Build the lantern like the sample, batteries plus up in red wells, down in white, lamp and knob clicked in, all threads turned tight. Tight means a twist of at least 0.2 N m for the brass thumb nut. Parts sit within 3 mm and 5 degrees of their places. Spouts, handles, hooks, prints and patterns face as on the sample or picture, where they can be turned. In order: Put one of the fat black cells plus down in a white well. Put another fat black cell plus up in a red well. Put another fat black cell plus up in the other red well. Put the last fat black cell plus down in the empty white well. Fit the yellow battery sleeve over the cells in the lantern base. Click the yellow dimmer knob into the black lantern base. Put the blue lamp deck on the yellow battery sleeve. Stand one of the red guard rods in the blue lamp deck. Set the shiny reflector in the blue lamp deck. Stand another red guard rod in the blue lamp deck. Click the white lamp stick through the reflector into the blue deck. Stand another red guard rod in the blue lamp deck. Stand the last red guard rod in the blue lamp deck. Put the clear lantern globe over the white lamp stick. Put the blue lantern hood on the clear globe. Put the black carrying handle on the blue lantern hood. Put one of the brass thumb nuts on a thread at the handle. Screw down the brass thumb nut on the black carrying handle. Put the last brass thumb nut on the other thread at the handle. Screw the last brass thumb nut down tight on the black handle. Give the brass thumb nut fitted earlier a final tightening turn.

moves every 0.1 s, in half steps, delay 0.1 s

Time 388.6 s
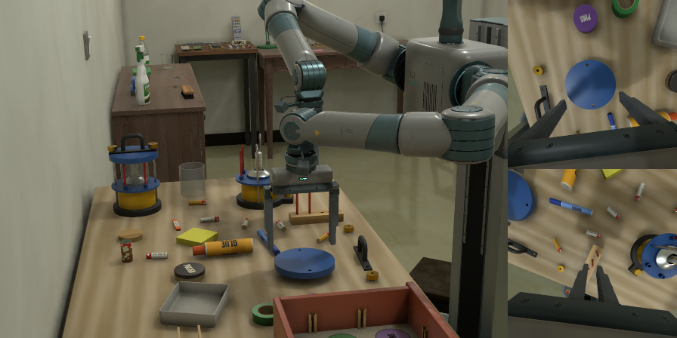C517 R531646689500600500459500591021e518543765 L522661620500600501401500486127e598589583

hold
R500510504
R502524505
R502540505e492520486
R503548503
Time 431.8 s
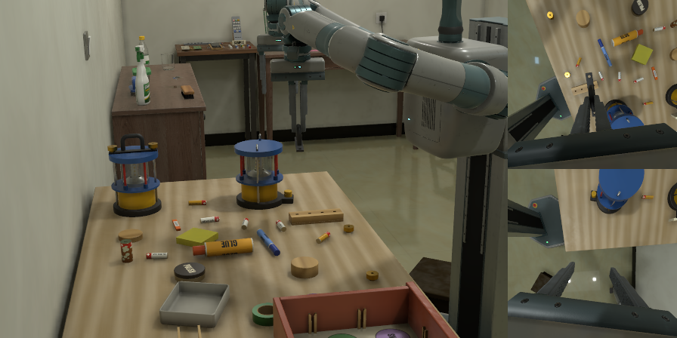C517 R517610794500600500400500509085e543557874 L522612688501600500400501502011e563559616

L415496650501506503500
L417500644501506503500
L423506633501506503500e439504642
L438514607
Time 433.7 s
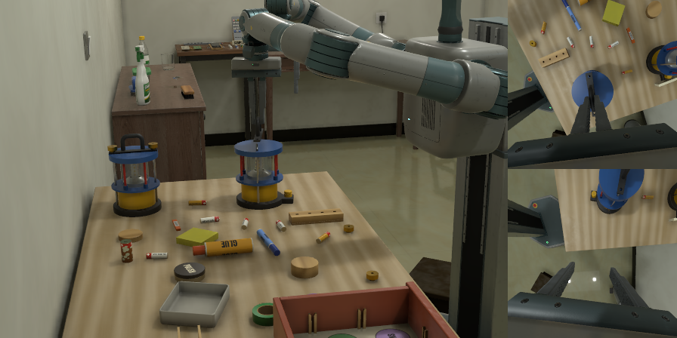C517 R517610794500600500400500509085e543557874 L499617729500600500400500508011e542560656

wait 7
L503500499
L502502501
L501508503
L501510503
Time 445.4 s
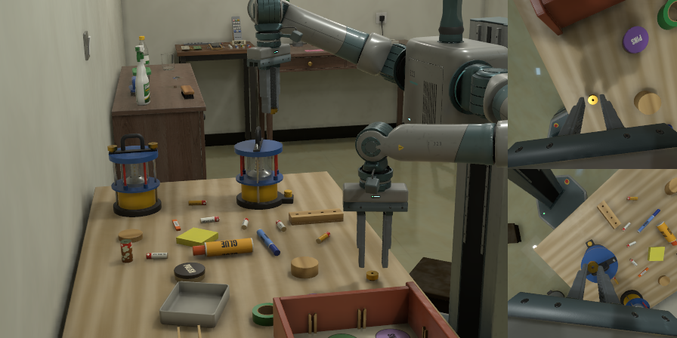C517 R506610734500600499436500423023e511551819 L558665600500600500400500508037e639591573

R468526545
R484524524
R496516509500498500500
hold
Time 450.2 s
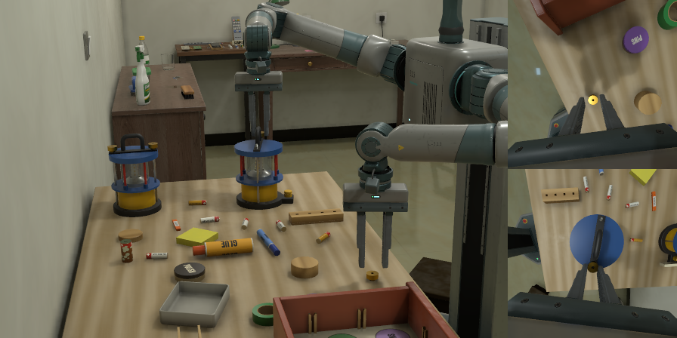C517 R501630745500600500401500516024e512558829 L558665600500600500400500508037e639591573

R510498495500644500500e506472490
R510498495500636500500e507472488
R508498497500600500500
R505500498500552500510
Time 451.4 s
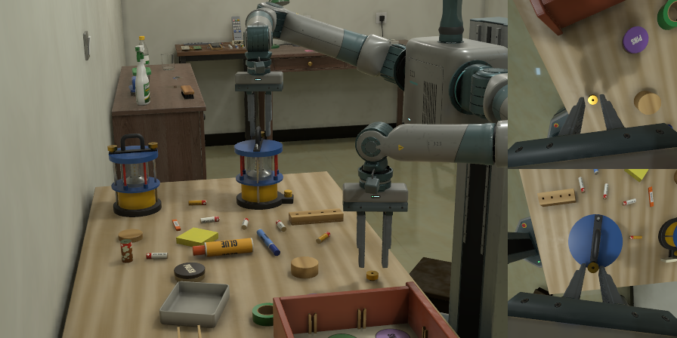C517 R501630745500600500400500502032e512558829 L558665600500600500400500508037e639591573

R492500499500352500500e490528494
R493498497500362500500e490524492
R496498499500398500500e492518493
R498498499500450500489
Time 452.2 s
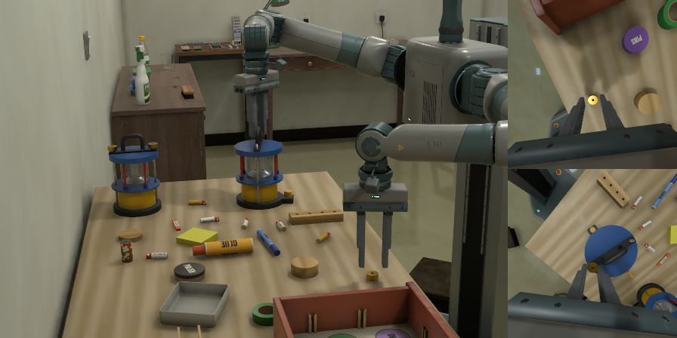C517 R499630744500600500421500439025e510563829 L558665600500600500400500508037e639591573

R511500504500646500500e508472501
R512500502500648500500e507474498
R513500501500648500500e508474497
R511500498500648500500e507472492
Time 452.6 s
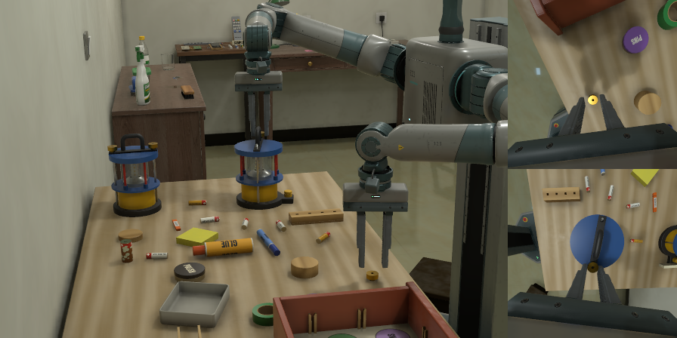C517 R501630745500600500401500514025e512558829 L558665600500600500400500508037e639591573

R512500496500646500500e508472490
R510500495500638500500e507472488
R508500497500602500500
R504500500500552500510
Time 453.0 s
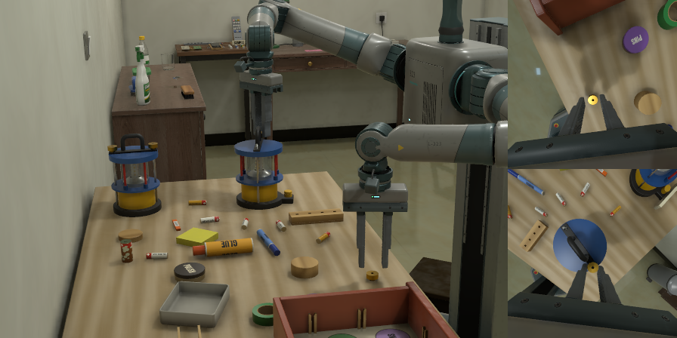C517 R502630744500600500441500581025e513554828 L558665600500600500400500508037e639591573

R501500503500480500507
R498500506500418500500
R495498509500378500500e491528507
R492498510500360500500e491530507
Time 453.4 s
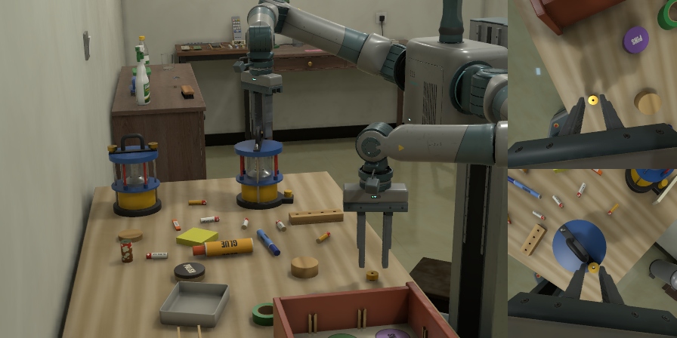C517 R502630744500600500432500574032e513554828 L558665600500600500400500508037e639591573

R491498507498354499500e492530505
R492498505500352500500e490532503
R490500503500352500500e489532500
R491498501500352500500e489530496
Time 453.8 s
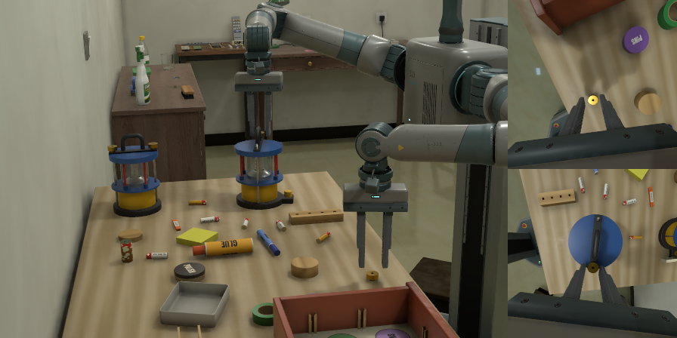C517 R500630745500600500400500502032e512558829 L558665600500600500400500508037e639591573

R492500499500352500500e490528494
R494498498500362500500e490528494
R497500497500398500500
R498498499500448500489
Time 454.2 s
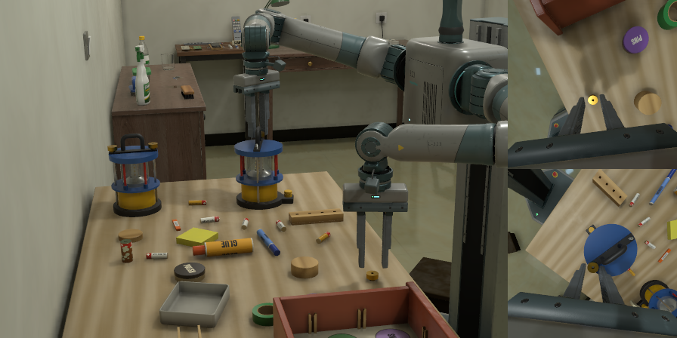C517 R499630744500600500428500430032e510563829 L558665600500600500400500508037e639591573

R503498503500522500500
R506498507500582500500e505486504
R508498507500624500500e509476505
R510498506500640500500e509472504
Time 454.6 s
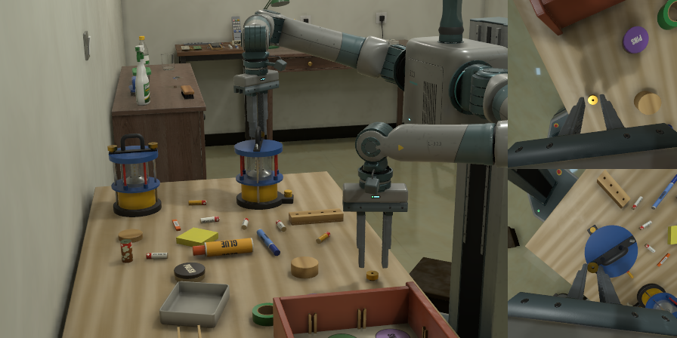C517 R499630744500600500421500438024e510563829 L558665600500600500400500508037e639591573

R511498504500646500500e508472501
R512498502500648500500e507474498
R513498501500648500500e508472497
R513498499500648500500e507472492
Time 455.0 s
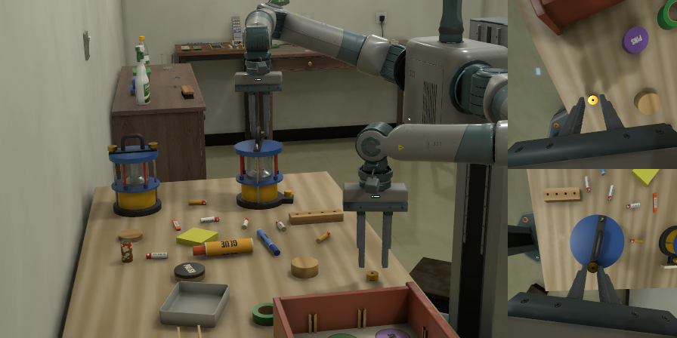C517 R501630745500600500401500514024e512559829 L558665600500600500400500508037e639591573

R511498498500646500500e508470490
R510498495500638500500e507472488
R508498497500602500500
R504498500500552500508
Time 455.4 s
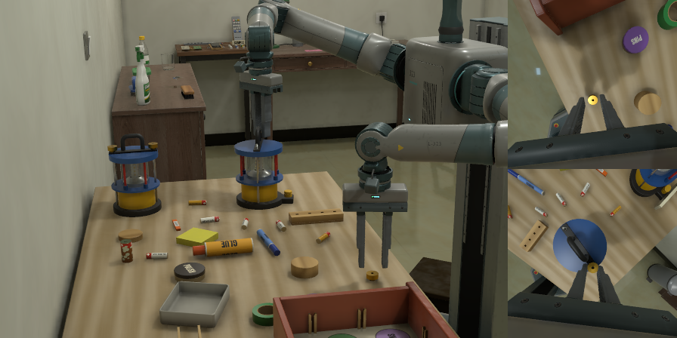C517 R502630744500600500441500581024e513554828 L558665600500600500400500508037e639591573

R503498503500480500500
R497498507500418500500
R495500509500378500500e491528507
R492500510500360500500e492528505
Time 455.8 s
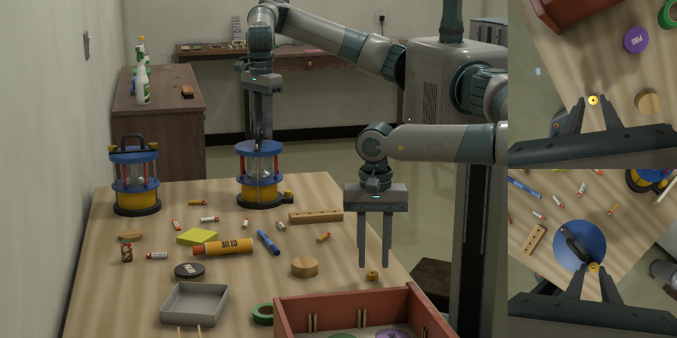C517 R502630744500600500432500574032e513554828 L558665600500600500400500508037e639591573

R491500507500354500500
R492498505500352500500
R490498503500352500500
R491498501500352500500e489532496
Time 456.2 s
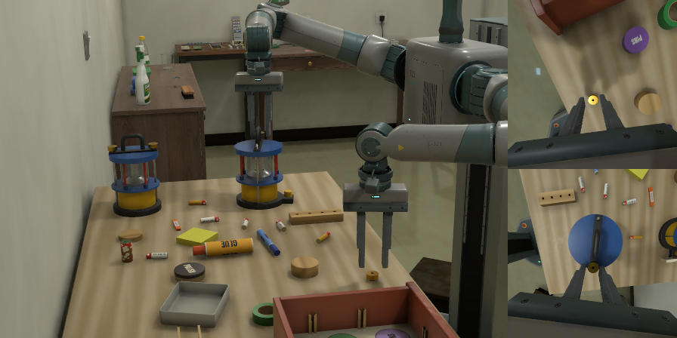C517 R500630745500600500400500502032e512558829 L558665600500600500400500508037e639591573

R493500497500352500500e490526494
R494500498500362500500e491522495
R497500497500398500500
R498498499500442500500
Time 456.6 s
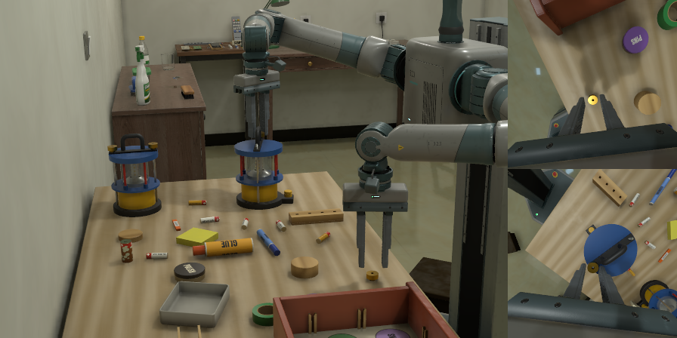C517 R499630744500600500429500430032e510563829 L558665600500600500400500508037e639591573

hold
hold
hold
hold
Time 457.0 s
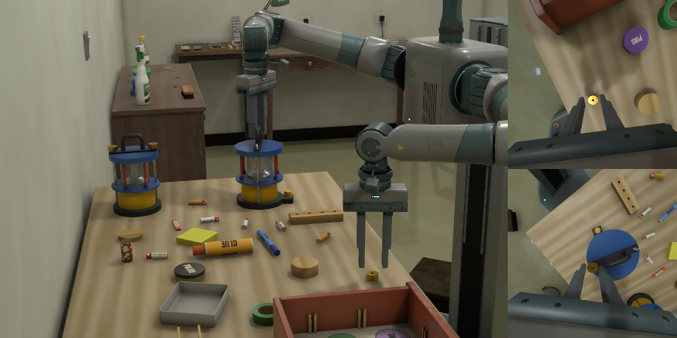C517 R499630744500600500441500419032e510564828 L558665600500600500400500508037e639591573

R504500506500546500489
R506500507500590500500
R510498508500628500500e509476505
R510498506500642500500
R511498504500646500500
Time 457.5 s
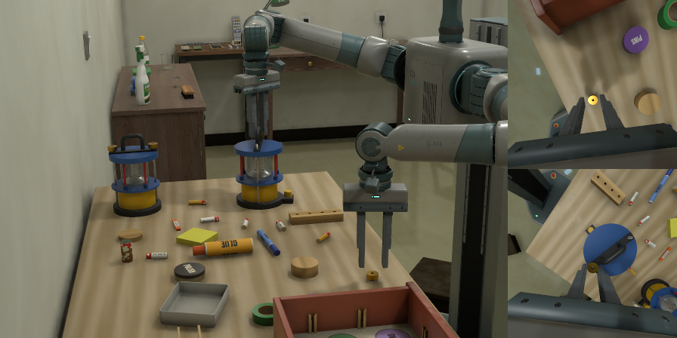C517 R499630744500600500416500446025e510563829 L558665600500600500400500508037e639591573

R512498502500642500500
R510498502500618500500e507476498
R508498501500588500500
R506498500500566500500
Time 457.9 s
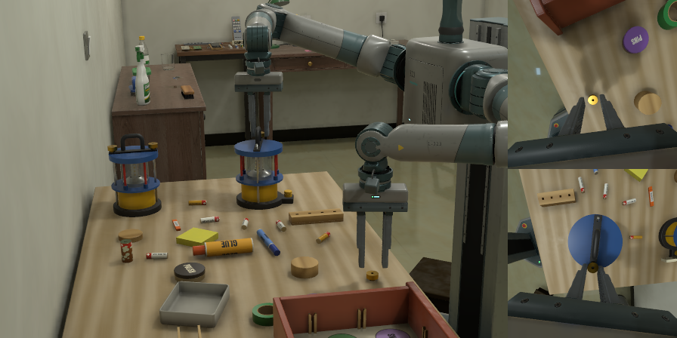C517 R501630745500600500402500520025e512558829 L558665600500600500400500508037e639591573

R506498500500554500500
R506498500500550500500
R506498500500554500500
R507498498500578500500
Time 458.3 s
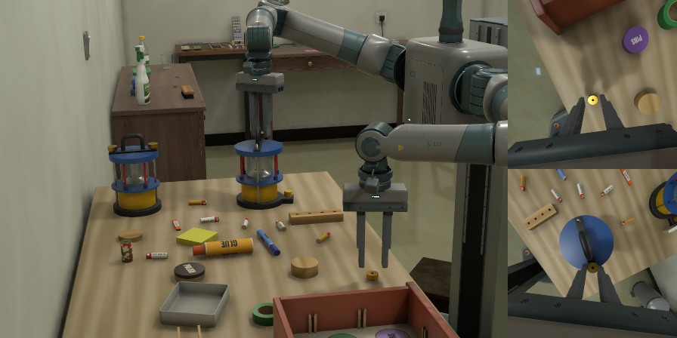C517 R501630744500600500415500553025e512556829 L558665600500600500400500508037e639591573

R508498497500598500500e505478491
R507498498500584500500
R504498500500546500510
R503498503500478500507
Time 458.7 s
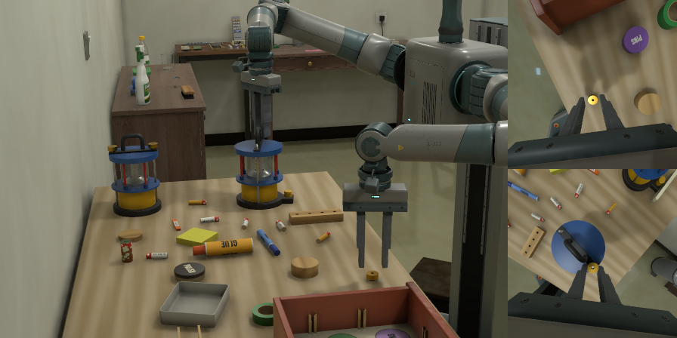C517 R502630744500600500447500585025e513553828 L558665600500600500400500508037e639591573

R497498507500418500500
R495500509500378500500e491528507
R492500510500360500500e491530507
R491498507500354500500e490530503
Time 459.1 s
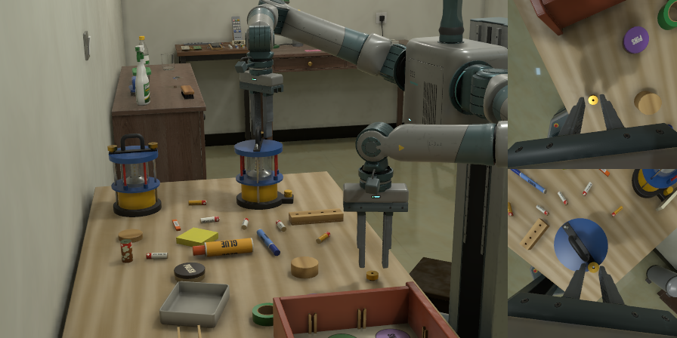C517 R502630744500600500426500567032e513555828 L558665600500600500400500508037e639591573

R492498505500352500500e490530503
R490498503500352500500e489532500
R491498501500352500500e490530498
R493500497500354500500e489530496
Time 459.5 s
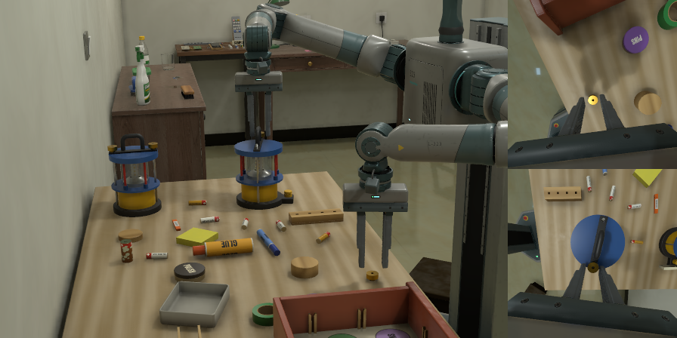C517 R500630745500600500400500492032e511560829 L558665600500600500400500508037e639591573

R493500497500362500500e490528494
R495500496500398500500e492518493
R498498499500448500489
R503498503500520500500
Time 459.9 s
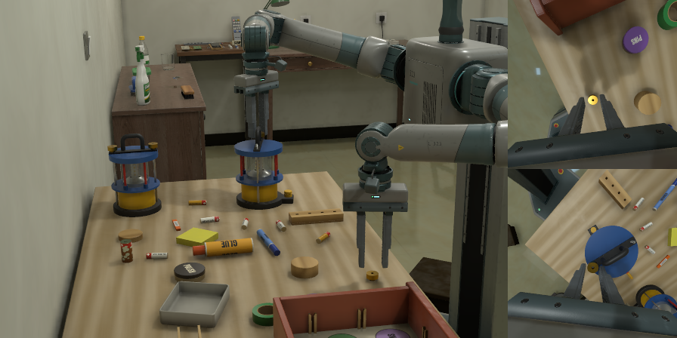C517 R499630744500600500433500426032e510564828 L558665600500600500400500508037e639591573

R506498507500582500500
R508498507500624500500e507480505
R510498506500636500500e507476503
R509498505499616502500e507478503
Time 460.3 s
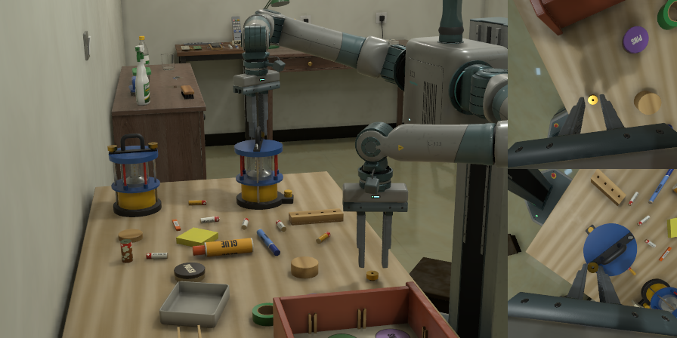C517 R499630744500600500416500446024e510563829 L558665600500600500400500508037e639591573

R507498503499588502500e504484500
R507498503500566500500e503490499
R506498502500554500500e503490499
R506498502500550500500
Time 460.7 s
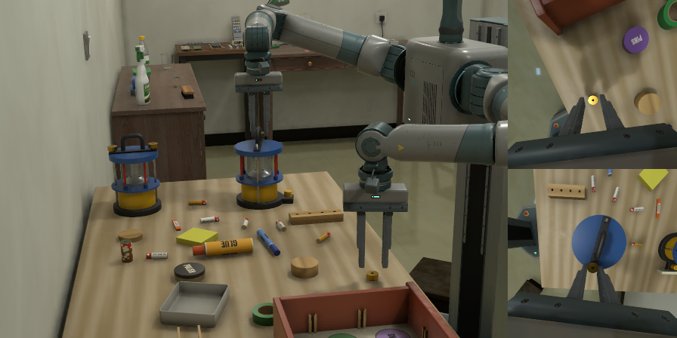C517 R500630745500600500400500500024e511559829 L558665600500600500400500508037e639591573

R506498502500554500500
R508498501500578500500
R509498499500604500500
R509498499500600500500e505480493
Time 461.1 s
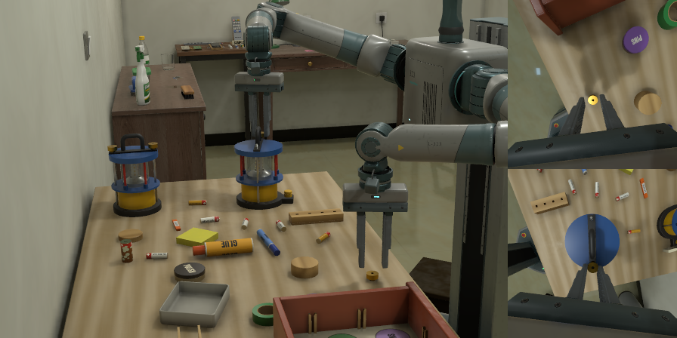C517 R501630745500600500405500531024e512558829 L558665600500600500400500508037e639591573

R507498498500582500500e505480493
R507498498500562500500
R504498500500552500500
R504498500500550500500
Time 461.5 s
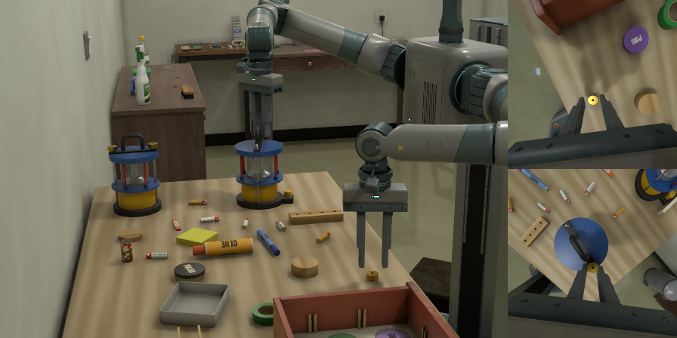C517 R502630744500600500432500573024e513554828 L558665600500600500400500508037e639591573

R504498500500546500500
R504498500500534500500
R504498501500512500508
R500498504500462500500
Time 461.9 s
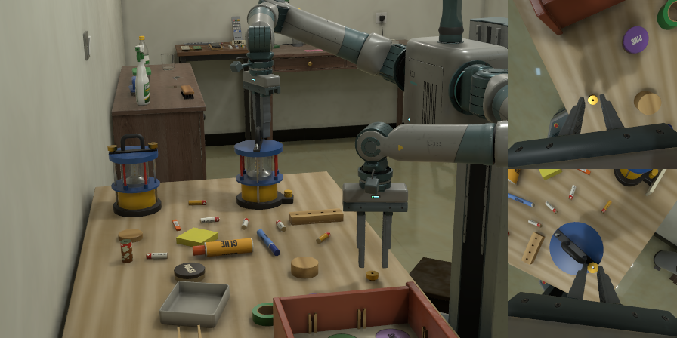C517 R502630744500600500453500588024e513553828 L558665600500600500400500508037e639591573

R500498506500412500500e494518504
R495498509500376500500
R492500510500360500500
R491500507500354500500e490532505
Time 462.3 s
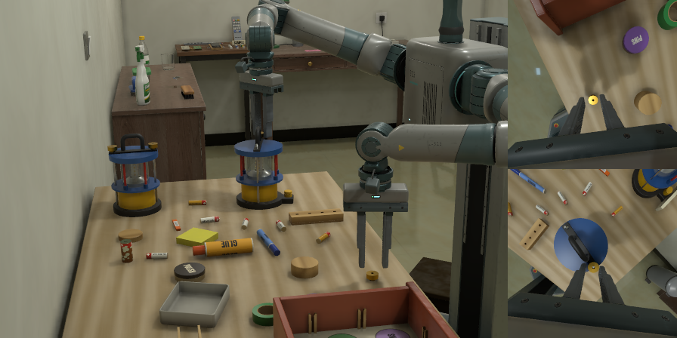C517 R502630744500600500426500567032e513555828 L558665600500600500400500508037e639591573

R492500505498352499500e490532503
R491498501498352499500e491528501
R491498501500352500500e491528496
R492498499500354500500e490528494
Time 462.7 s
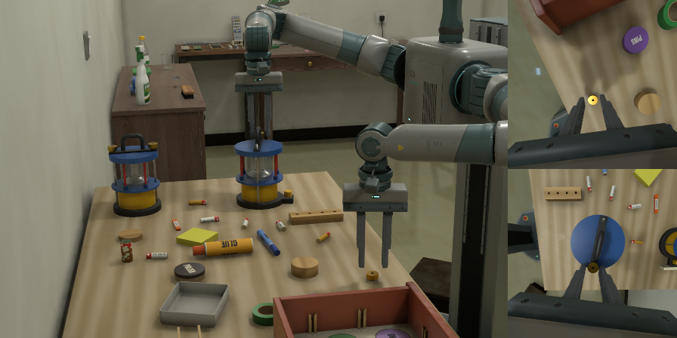C517 R500630745500600500400500492032e511560829 L558665600500600500400500508037e639591573

R493500497500362500500e490526492
R494500498500398500500
R498498499500448500489
R503498503500522500500
